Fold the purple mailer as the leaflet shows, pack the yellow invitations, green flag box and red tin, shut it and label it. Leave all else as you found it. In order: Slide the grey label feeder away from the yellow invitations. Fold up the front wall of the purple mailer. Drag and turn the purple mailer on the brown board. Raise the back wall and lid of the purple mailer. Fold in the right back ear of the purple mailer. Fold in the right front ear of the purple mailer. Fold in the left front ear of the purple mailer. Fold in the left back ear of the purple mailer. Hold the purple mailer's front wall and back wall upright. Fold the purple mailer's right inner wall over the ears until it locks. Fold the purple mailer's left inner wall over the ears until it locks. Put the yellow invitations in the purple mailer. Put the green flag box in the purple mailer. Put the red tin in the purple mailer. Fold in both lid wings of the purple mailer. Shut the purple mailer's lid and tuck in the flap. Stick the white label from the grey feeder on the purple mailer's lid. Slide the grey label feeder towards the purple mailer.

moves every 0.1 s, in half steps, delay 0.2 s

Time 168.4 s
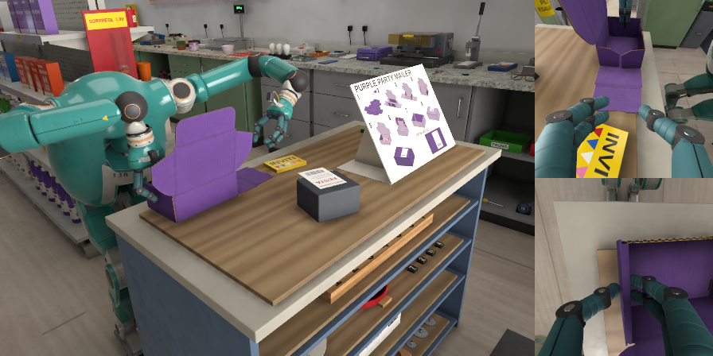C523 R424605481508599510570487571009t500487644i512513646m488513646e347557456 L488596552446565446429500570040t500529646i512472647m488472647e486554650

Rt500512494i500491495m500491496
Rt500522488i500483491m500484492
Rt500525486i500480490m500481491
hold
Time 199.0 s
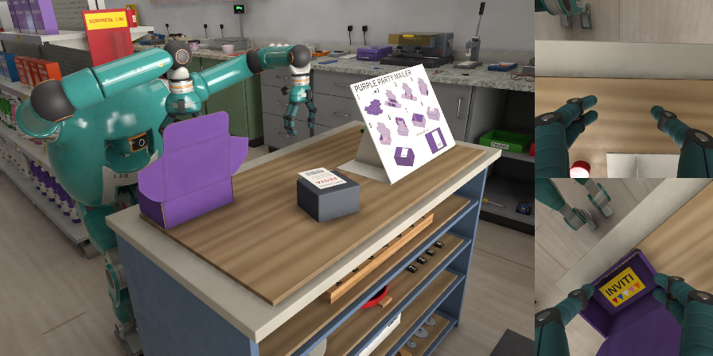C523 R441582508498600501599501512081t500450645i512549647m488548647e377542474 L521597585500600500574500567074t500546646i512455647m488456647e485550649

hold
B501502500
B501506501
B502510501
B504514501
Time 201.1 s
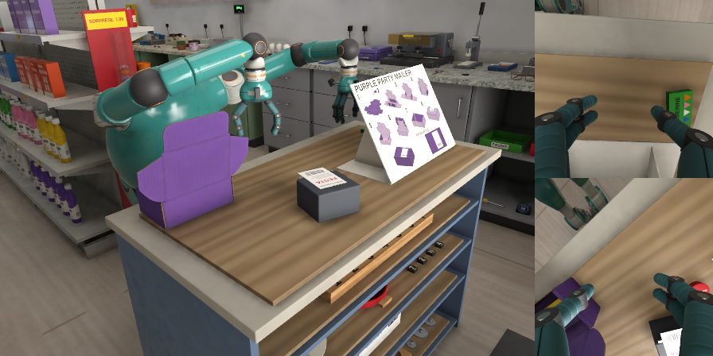C523 R489582535498600501599501514081t500450645i512549647m488548647e426542500 L567597614500600500572500569074t500546646i512455647m488456647e529550677

B507530502
B507528502
B507525502
B506521502
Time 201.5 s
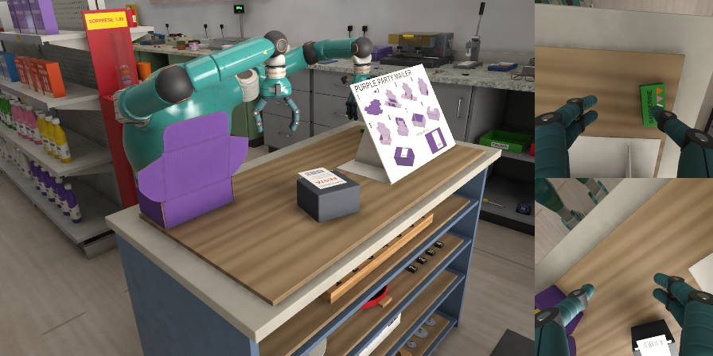C523 R504582544498600501599501515081t500450645i512549647m488548647e443542509 L581597623500600500572500570074t500546646i512455647m488456647e544550687

B504517501
B503514501
B503510501
B502506501
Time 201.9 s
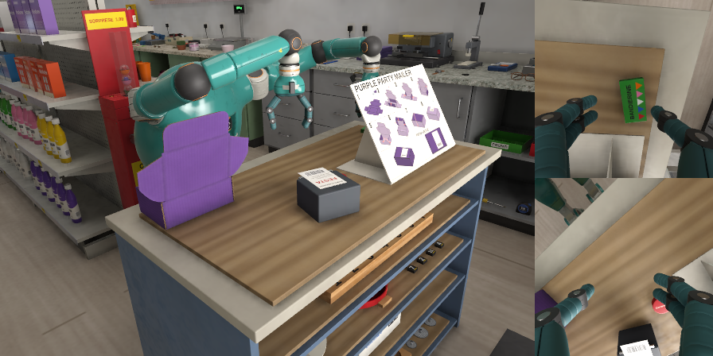C523 R512582549498600501599501516081t500450645i512549647m488548647e450542513 L589597628500600500571500570074t500546646i512455647m488456647e551550692

hold
hold
R526512472
R558526444
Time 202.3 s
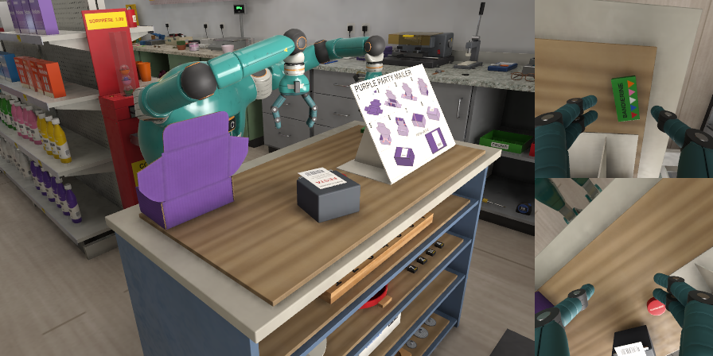C523 R514582550498600501599501516081t500450645i512549647m488548647e452542514 L591597630500600500571500570074t500546646i512455647m488456647e552550693

R570534434
R568532434498498498500
R566532434
R566532436
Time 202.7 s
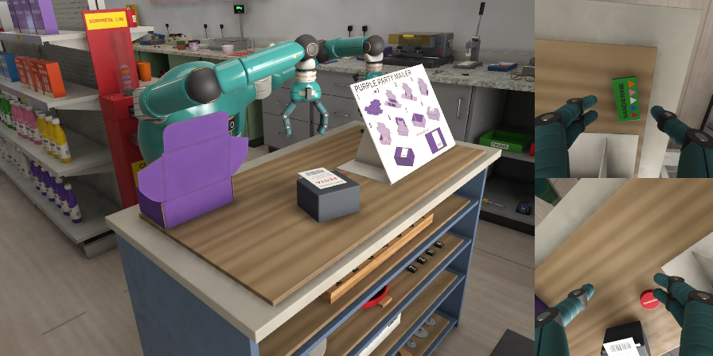C523 R526587538498600501599502516081t500450645i512549647m488548647e458547517 L591597630500600500571500570074t500546646i512455647m488456647e552550693

R558528444
R548522454498500498500
R542518460
R528512474
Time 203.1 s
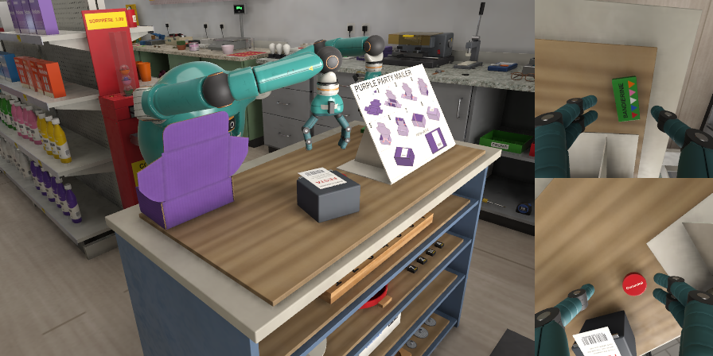C523 R537593526499600501599501516081t500450645i512549647m488548647e465551524 L591597630500600500571500570074t500546646i512455647m488456647e552550693

R512504490
hold
hold
R500500500500500498500
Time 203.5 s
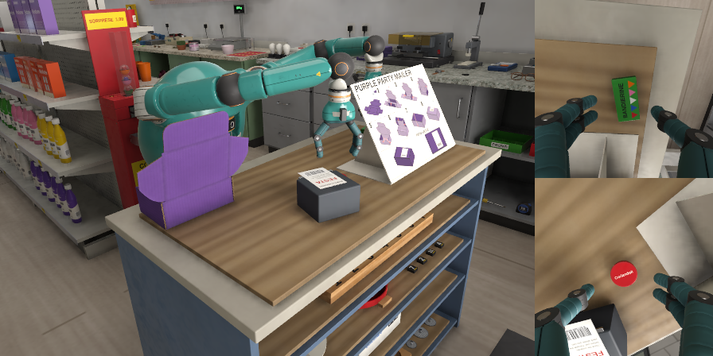C523 R543596520499600500599501517081t500450645i512549647m488548647e471552534 L591597630500600500571500570074t500546646i512455647m488456647e552550693

hold
hold
hold
hold
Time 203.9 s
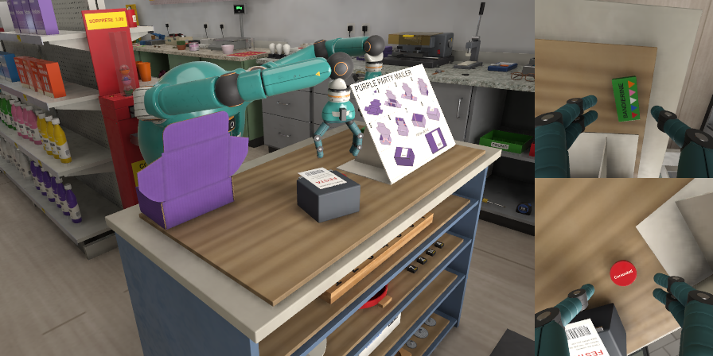C523 R543596520500600500599500517081t500450645i512549647m488548647e471552532 L591597630500600500571500570074t500546646i512455647m488456647e552550693

R498528498 L510528496500486500500
R496556494 L518554494500472500500
R496568494e488526470 L518562492500472500500
R498560498e494526480 L512556496500480500500
R498548500e494522486 L506548498500490500500
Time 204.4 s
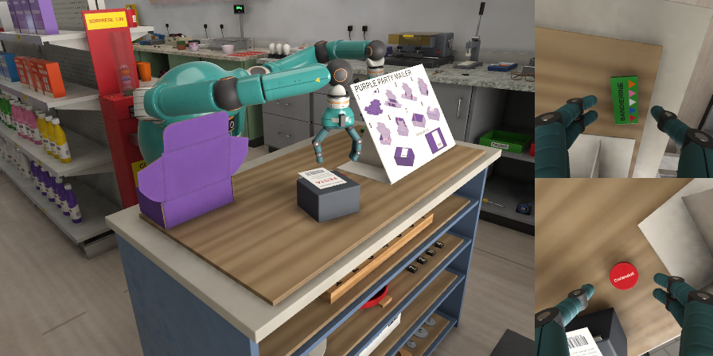C523 R543602520500600500599500517081t500450645i512549647m488548647e469556529 L593603629500600500564500577074t500546646i512455647m488456647e553551692

R500540500t500506500i500496500m500496500e498520492 L502540500t500496500i500504500m500504500
R500526498t500514500i500488500m500488500 L500528500t500488500i500511500m500512500
R500516500m500488500 L500518500i500511500
Ri500488500m500488500 L500508500t500488500i500512500m500512500
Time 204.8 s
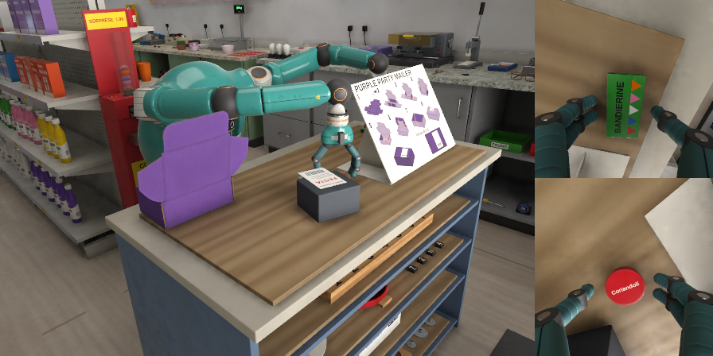C523 R542613519500600500599500516080t500451645i512548647m488548647e468560526 L595614628500600500556500583073t500546646i512456647m488456647e554553691

R500502500t500511500i500488500m500488500 L500506502t500488500i500512500m500512500
Rt500501500i500499500m500499500 Lt500489500i500512500m500510500
Rt500504499i500498499m500497499 Lt500500499i500512500m500500499
Rt500508498i500496499m500494499 Lt500497499i500500499m500504499
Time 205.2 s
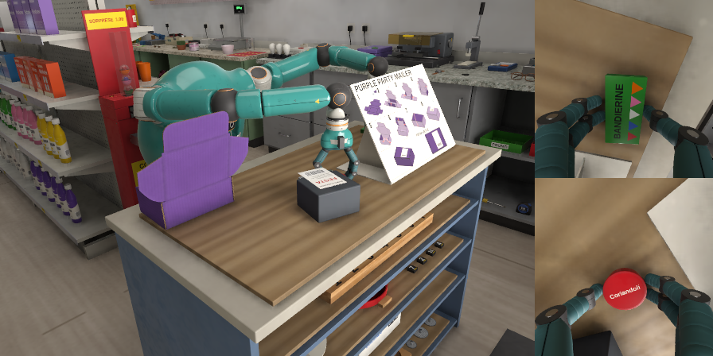C523 R542615519501600500599499517052t500465646i512534647m488535647e468561525 L595615628500600499556501583049t500532646i512464647m488469647e554553691

Rt500511498i500493499m500491499 Lt500493498i500500499m500507498
Rm500491499 Lt500487497i500503499m500510498
Rt500511498i500492499m500489499 Lt500486497i500506499m500512498
L500500502i500507499m500513498
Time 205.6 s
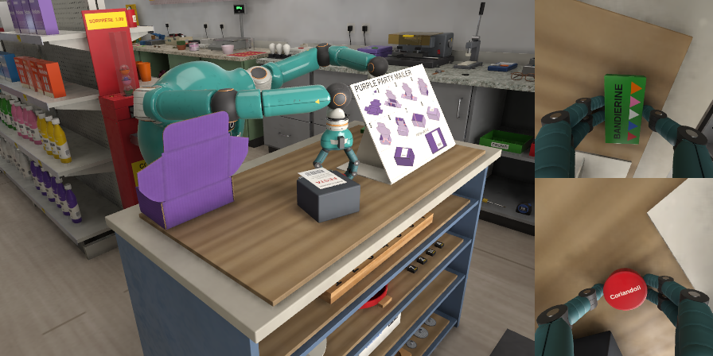C523 R542615519501600500599499517051t500466645i512534646m488535646e468562525 L595616628500600499556501583047t500532646i512467647m488468647e554553691

L500490502t500489497
R500496500 L502468502
R500488500 L502446500m500513497
R500466500 L500424498
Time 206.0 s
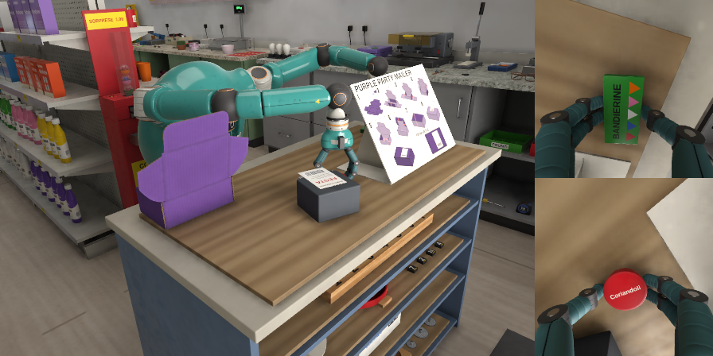C523 R543615519501600500599499517050t500466645i512534646m488535646e468561525 L595615628500600500556500583044t500529645i512467646m488468647e554553691

R500446502 L498414500
R500424502 L498442500
R500414500
R500444500 L502500500
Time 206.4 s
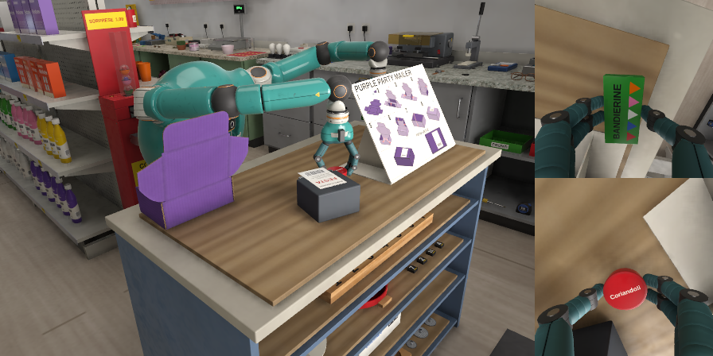C523 R542606519500600500599500517050t500466645i512534646m488535647e469556528 L595598628500600500556500583044t500529645i512468646m488469647e554551690

R500480500
hold
hold
hold
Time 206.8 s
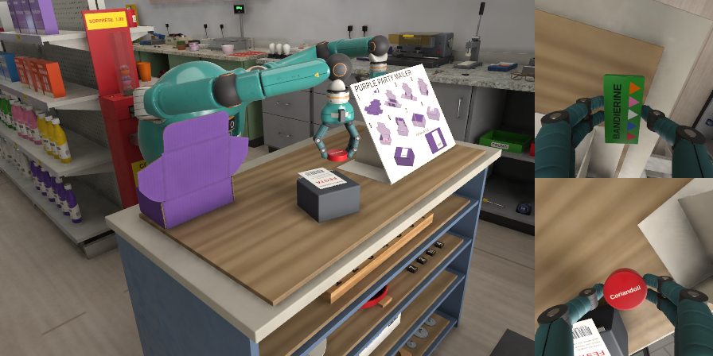C523 R542596519500600500599500517050t500466645i512534646m488535647e470552531 L595597628500600500556500583044t500529645i512468646m488469647e554551690

hold
hold
R502502500
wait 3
R476478484500500496500 L474496476500490500500
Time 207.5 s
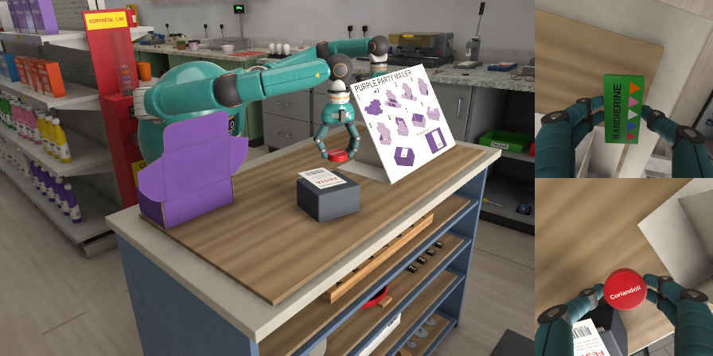C523 R543597520500600500599500517050t500466645i512534646m488535647e470552531 L595598628500600500556500583044t500529645i512468646m488469647e554551690

R450458470502500492500 L448492450500480500500
R432448458502500490500e419468409 L432490434500476500500
R428444458502498490500 L426490429500474500500
R426436461502498488500 L421490427498470502500e520506458
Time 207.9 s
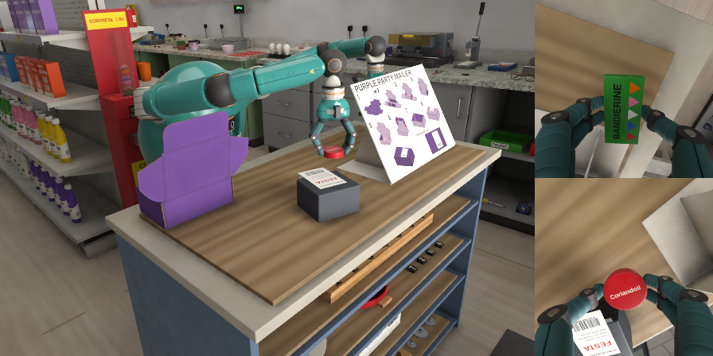C523 R536591515504600501598496517050t500466645i512534646m488535647e458548517 L588596621501600500548500588044t500529645i512468646m488469647e556552687

R424434459502498488500 L417488425498470502500e522506450
R422432461502498488500 L417488423500470502500e524506438
R422432465502496488500 L417490423500470502500
R422432469502496486500 L417492425500468500500
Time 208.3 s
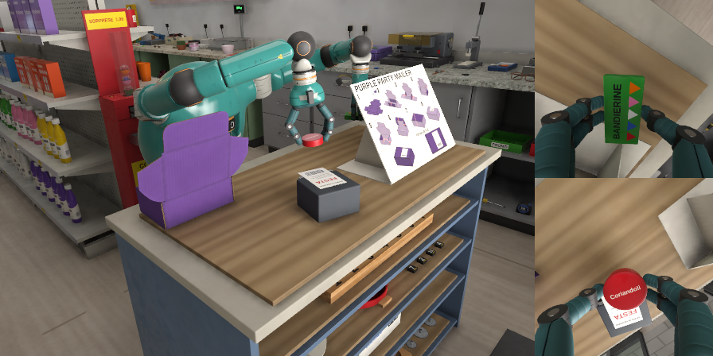C523 R519577507513599501597487518050t500466645i512534646m488535647e438543504 L570594606500600500528500596044t500529645i512468646m488469647e561554676

R422430475500496486500 L417490425500468500500
R422428483498494488500 L419488425500470502500
R420430495498492488500 L419490425498470502500e503496406
R418446509498486490500 L419490425498470500500e495484408
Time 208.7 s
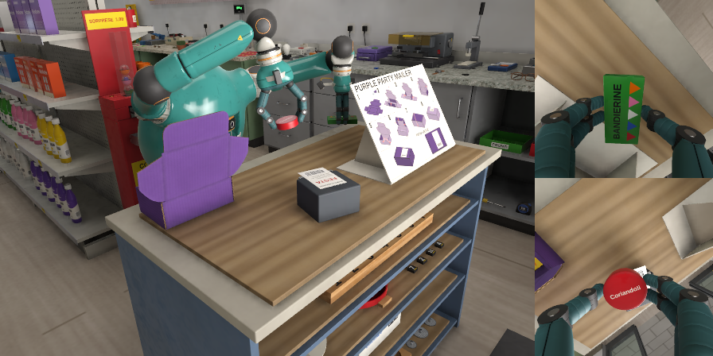C523 R502562501524597502595476521050t500466645i512534646m488535647e420539498 L552592589501600500506500600044t500529645i512468646m488469647e564555657

R416472527496480498500e426494493 L417488425500470500500e485470410
R416504533494476506500e432500494 L417488423500468502500e479470406
R420538529494476512500e438512492 L419490425498468502500e473478406
R422562517496476518500e442522492 L419492425498470500500e469484406
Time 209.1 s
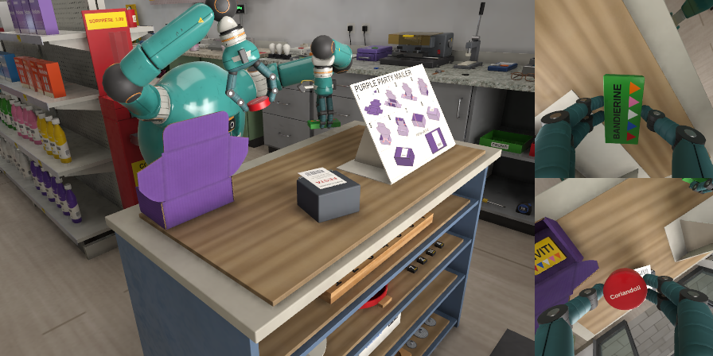C523 R484553504528596502590473533050t500466645i512534646m488535647e403538496 L534590573501600501483500599044t500529645i512468646m488469647e562550636

R424570501496478520500e442524494 L419490425500470500500e459482404
R422572489496480520500e440524498 L417490425500470500500e453482408
R422568481496482520500 L417488425498470500500e447482414
R422566475496482520500 L419488425498470500500e441484418
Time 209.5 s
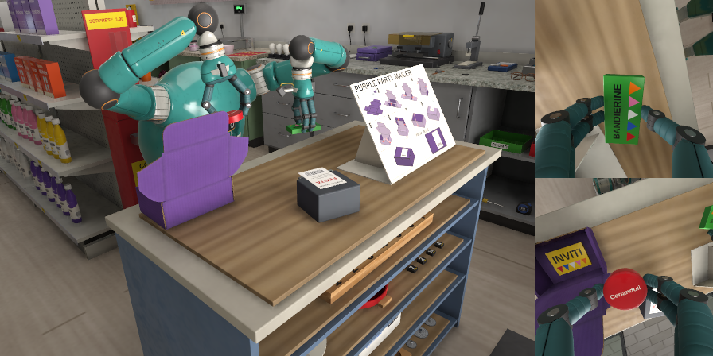C523 R467566506516599502586485549050t500466645i512534646m488535647e390543495 L516588557500600501461499592044t500529645i512468646m488469647e553546616

R420564471498484518500 L419490425498470500500e433484420
R436550474498488514500 L434492438500476500500e442488438
R468524486498494508500 L466496470e470494470
L494498494
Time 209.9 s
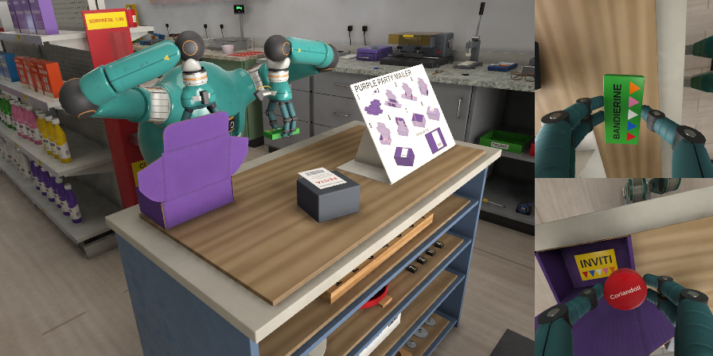C523 R450580501502600501580498560050t500466645i512534646m488535647e377546497 L499585541501600501442500581044t500529645i512468646m488469647e539543599

L504500502498500502500
hold
hold
L500500500 B499497500
